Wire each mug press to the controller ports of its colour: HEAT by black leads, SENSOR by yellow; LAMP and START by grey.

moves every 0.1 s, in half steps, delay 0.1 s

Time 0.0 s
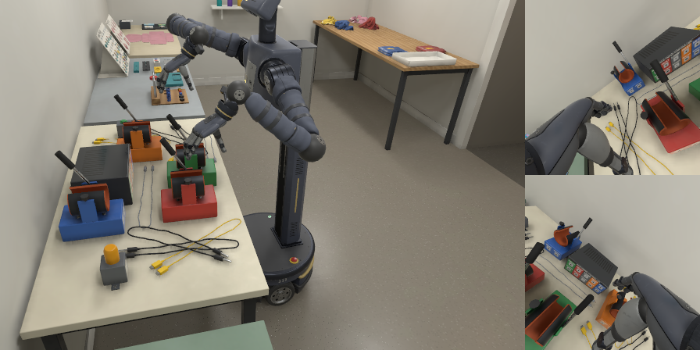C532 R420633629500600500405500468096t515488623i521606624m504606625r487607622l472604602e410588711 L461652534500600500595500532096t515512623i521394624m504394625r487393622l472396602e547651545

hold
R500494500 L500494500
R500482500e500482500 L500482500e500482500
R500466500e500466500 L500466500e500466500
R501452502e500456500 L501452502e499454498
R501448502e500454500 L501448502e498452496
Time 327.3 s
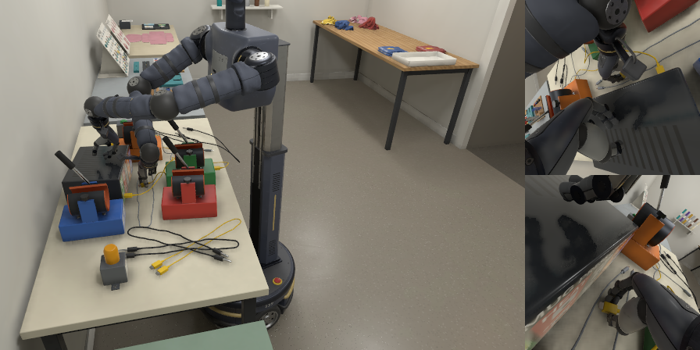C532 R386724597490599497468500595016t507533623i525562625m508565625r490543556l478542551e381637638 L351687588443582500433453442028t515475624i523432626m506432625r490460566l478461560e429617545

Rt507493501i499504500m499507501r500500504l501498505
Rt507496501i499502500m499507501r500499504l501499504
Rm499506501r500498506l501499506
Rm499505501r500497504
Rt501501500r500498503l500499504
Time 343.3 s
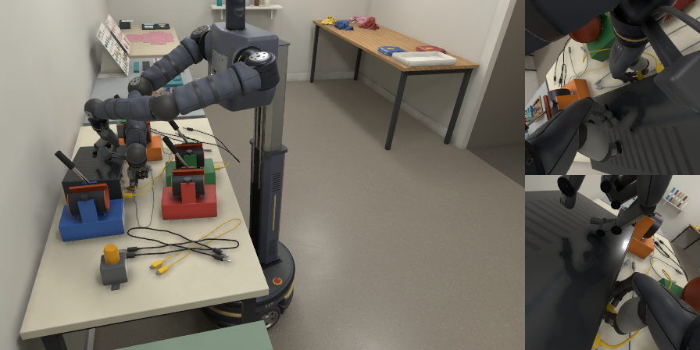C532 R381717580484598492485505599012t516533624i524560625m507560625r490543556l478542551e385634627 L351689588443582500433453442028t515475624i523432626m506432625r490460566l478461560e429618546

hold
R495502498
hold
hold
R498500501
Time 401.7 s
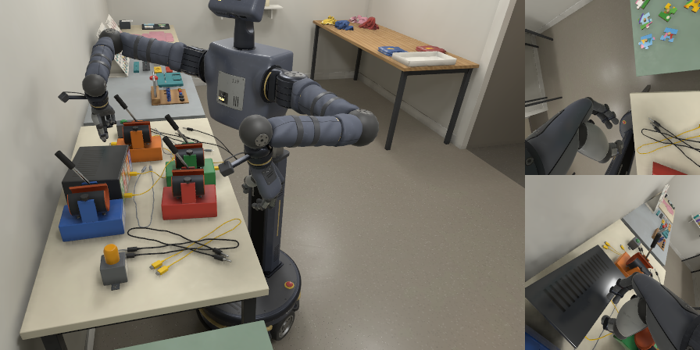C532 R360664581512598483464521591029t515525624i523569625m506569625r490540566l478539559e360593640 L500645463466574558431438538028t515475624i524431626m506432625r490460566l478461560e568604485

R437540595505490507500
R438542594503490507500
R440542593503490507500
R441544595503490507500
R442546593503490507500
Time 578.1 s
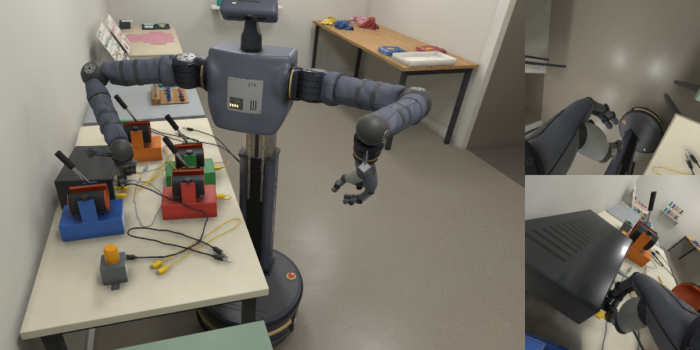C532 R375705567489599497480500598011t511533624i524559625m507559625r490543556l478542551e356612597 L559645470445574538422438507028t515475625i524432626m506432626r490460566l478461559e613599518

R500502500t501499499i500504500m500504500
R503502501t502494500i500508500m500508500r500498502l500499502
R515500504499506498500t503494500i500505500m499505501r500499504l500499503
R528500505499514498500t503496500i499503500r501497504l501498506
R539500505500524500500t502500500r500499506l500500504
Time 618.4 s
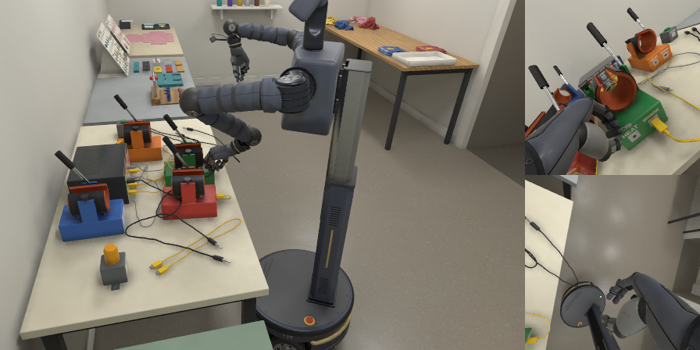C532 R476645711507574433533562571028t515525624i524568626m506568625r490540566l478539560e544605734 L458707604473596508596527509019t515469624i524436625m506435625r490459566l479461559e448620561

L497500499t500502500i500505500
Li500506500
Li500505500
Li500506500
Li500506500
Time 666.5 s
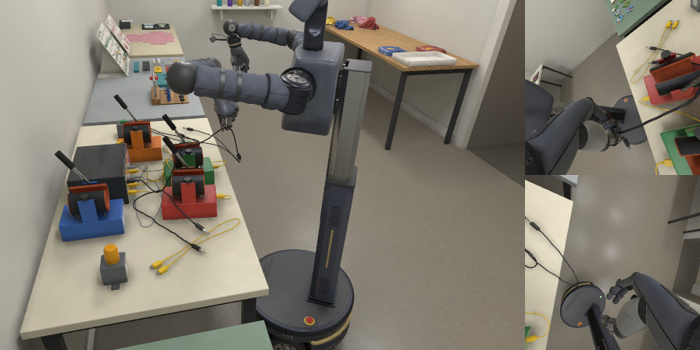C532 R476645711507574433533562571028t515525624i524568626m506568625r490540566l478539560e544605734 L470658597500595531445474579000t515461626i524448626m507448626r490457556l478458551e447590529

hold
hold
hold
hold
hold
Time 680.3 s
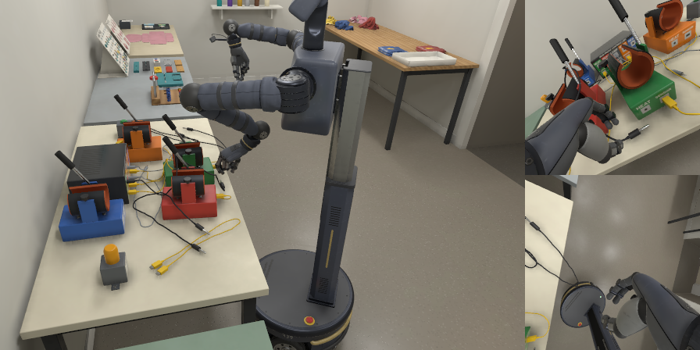C532 R476645711507574433533562571028t515525624i524568626m506568625r490540566l478539560e544605734 L473705596487599507595510529026t515474624i524433625m506433625r490460566l478461560e449617564

hold
hold
L490516502501498497500t500499500e498516479
L482534508501498493500t501495499i500502500m500502500r500500499l501500499e497530462
L476548510502498490500t500499500i500499500m500499500r499500500l501500500e500546450
L474554511504498489500i500500501m500500501e504554444
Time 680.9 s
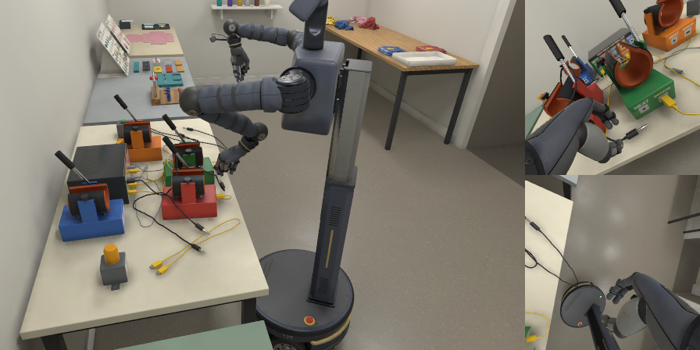C532 R476645712507574433533562571028t515525624i524568626m506568625r490540566l478539560e544605734 L471709597490599508595507530025t515473624i524433625m506433625r490460566l478461559e448620560

L480550509503496492500i500499500e507552451
L489542505502498495500m500501500e510540472
L496534502503500497500r501500500e509528485
L498526501t500501500e508524488
L500522500e508524488
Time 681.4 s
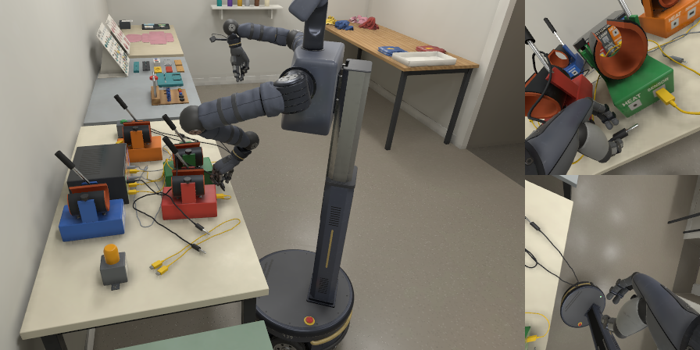C532 R476645711507574433533562571028t515525624i524568626m506568625r490540566l478539560e544605734 L467722599497599510595500532024t515473624i524433625m506433625r490460566l479461560e450633549

L500518500t500497500i500504500m500504500e509522490
L502510499t500496500i500505500m500505500e506514493
L500504500t500496500i500505500
Lt500496500i500505500m500504500
Li500505500m500504500
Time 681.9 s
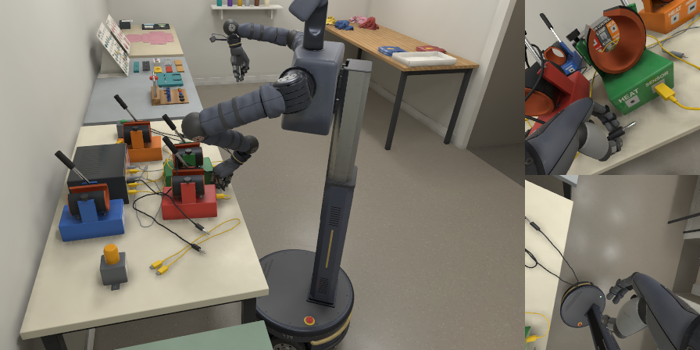C532 R476645711507574433533562571028t515525624i524568626m506568625r490540566l478539560e544605734 L467725599496599510595500532017t515470624i524437625m506438625r491460566l479461560e451636548

Lt500496500i500505500m500504501
Lt500499500i500501500m500499501
Lt501491497i499504498m500502499r500500499l500500499
Lt502482494i498508497m499505497r500500497l500500497
Lt502477492i498511496m499509496
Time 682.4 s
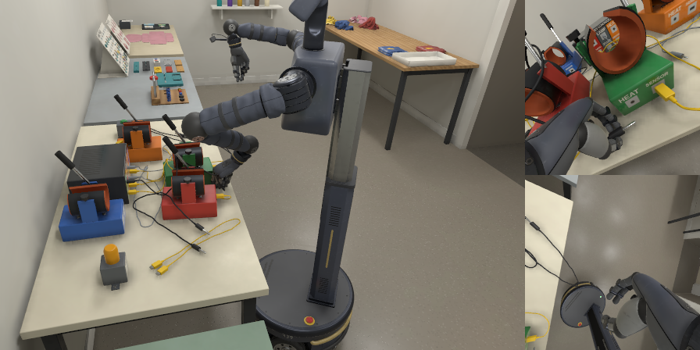C532 R476645711507574433533562571028t515525624i524568626m506568625r490540566l478539560e544605734 L467725599496599510595500532013t515468624i524440626m507440625r491460566l479461559e451636548

Lt502479492r499500497
Li498512496m500510496r499500497l501500498
Ll501499498
L502500499500496500500r500500497l501499498
L508488503499482498500r500499497l500500498
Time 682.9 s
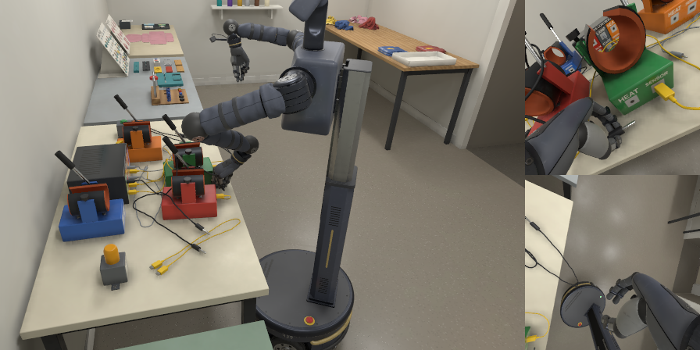C532 R476645711507574433533562571028t515525624i524568626m506568625r490540566l478539560e544605734 L467725599496599510595500532010t515466624i524441625m507441624r490460561l479460555e452636548

L515474509499468498500
L516468513500458500500r500499497l500500498
L515472515500454500500
L516480517500450500500
L515486520500446500500r500499499l500499499e517522534
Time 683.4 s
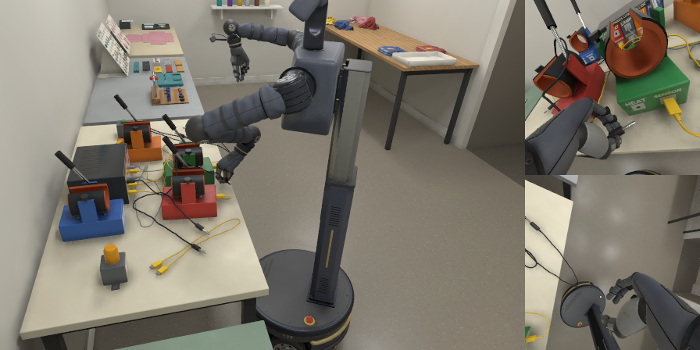C532 R476645711507574433533562571028t515525624i524568626m506568625r490540566l478539560e544605734 L470718602494599508579500562010t515466624i524441626m507441625r490459557l479460552e454640551

L513490520500446500500e511506545
L514492522499446498500e506492550
L510494524499446498500e504486550
L509494525500448500500e503482547
L507496525500448500500r500499499l500499499e504482544
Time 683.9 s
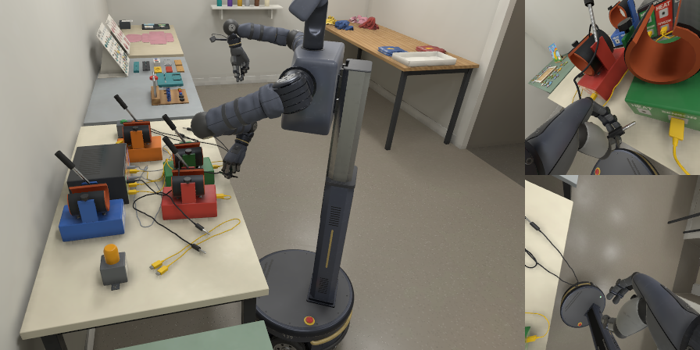C532 R476645711507574433533562571028t515525624i524568626m506568625r490540566l478539560e544605734 L474716607491600504538500592010t515466624i524441626m507441625r490458557l478459552e456642563

L507496525500446500500e508496529
L505496526500446500500e518526512
L505498526500448500500e528550499
L503500523500452500500e529548496
L502500519500460500500t503478492i498512496e520530502
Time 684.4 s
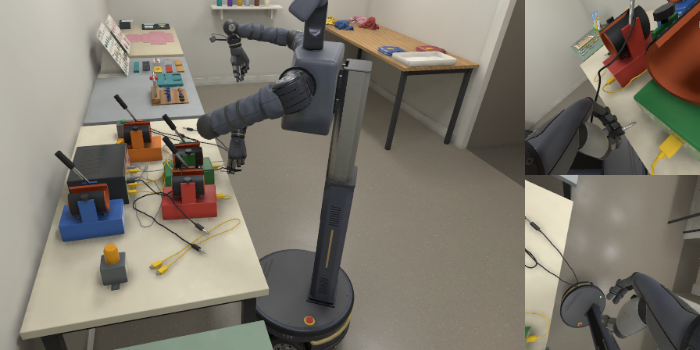C532 R476645711507574433533562571028t515525624i524568626m506568625r490540566l478539560e544605734 L475715615490600498485500599010t515466624i524441625m507440625r490457556l478458551e462647569

L500500511500476500500
hold
L500500500503500501500
hold
hold
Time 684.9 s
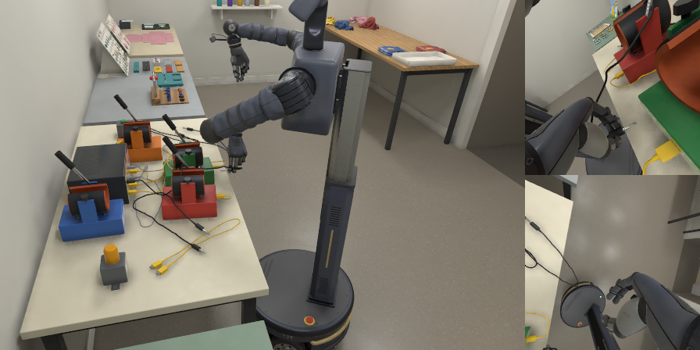C532 R476645711507574433533562571028t515525624i524568626m506568625r490540566l478539560e544605734 L475715616490600498475500597010t515466624i524441626m507440625r490457556l478458551e463649569

hold
hold
L492508497515494504500e484486479
L482514493528488510500e473482453
L471512489527488508500e475486448
L468508488519492505500
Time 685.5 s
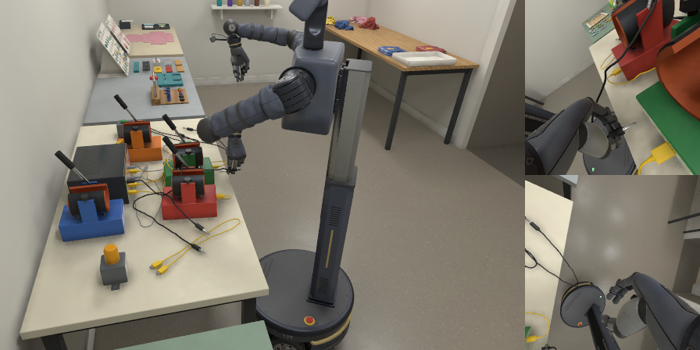C532 R476645712507574433533562571028t515525624i524568626m506568625r490540566l478539560e544605734 L473717616486599508471489595010t515466624i524441626m507440625r490457556l478458551e460647564

L477504492
L488502498
L491500500501500502500
L490500498
L492500497
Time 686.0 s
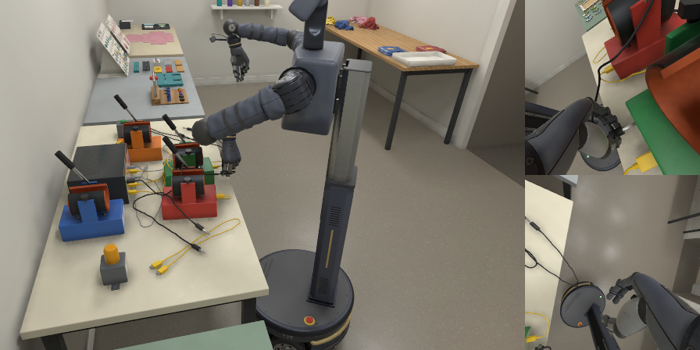C532 R476645712507574433533562571028t515525624i524568626m506568625r490540566l478539560e544605734 L468718615484597516468480593010t515466624i524441626m507440625r490457556l478458551e458646558

hold
hold
hold
L495500498t504473489i497515494m498513494
L489500496t506460479i495522490m498520490r500500501l501501501
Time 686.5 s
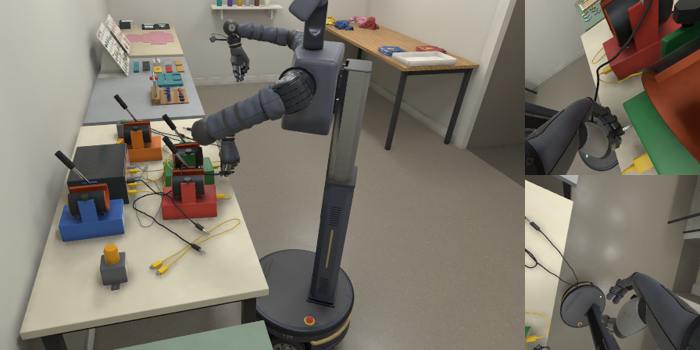C532 R476645711507574433533562571028t515525624i524568626m506568625r490540566l478539560e544605734 L467718614483597516468479593010t515466624i524441626m507440625r490457556l478458551e457645558

L485498496t507455474i495525488m498523488r499500500
L485498496t507455473m499523487
L483500496t508454472i492524488
L481500497500498500500i495525487m499524486l500499499
L479500496
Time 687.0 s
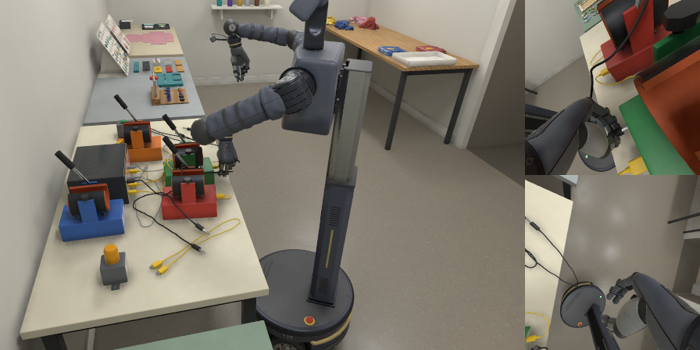C532 R477645711507574433533562571028t515525624i524568626m506568625r490540566l478539560e544605734 L465718614484597516468479593009t513465624i523442626m506441625r490457556l478459551e457645557

L476500495500496500500
L477500497
L474500496499496503500
L470500496
L465500495
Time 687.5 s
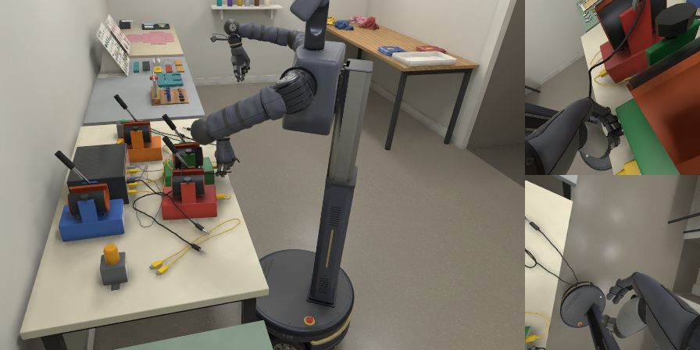C532 R477645711506574433533562571028t515525624i524568626m506568625r490540566l478539560e544605734 L463718613485598515466480592008t512465624i525443625m506441625r489457556l478458551e456644556

hold
L472502497
L482502499
L492502501
hold
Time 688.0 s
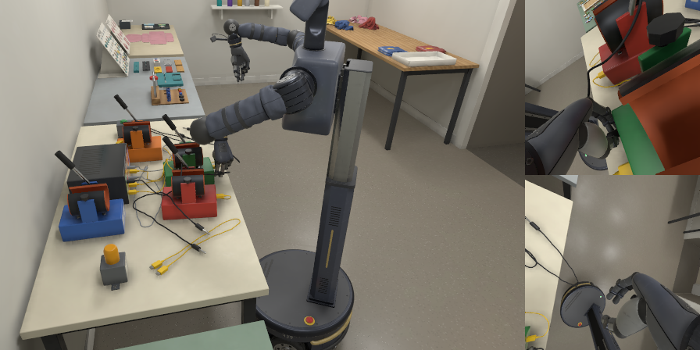C532 R477645711507574433533562571028t515525624i524568626m506568625r490540566l478539560e544605734 L460718612484598515465480592008t510465623i525443625m507441625r489457556l478458551e456644556

hold
L491502500501504502500t508464482i495519492m498518491
L493502499501508502500t503487496i498506498m499507497
L494502501t500501500i500499500m502499500
L494502502t500501500i500497500m504498500
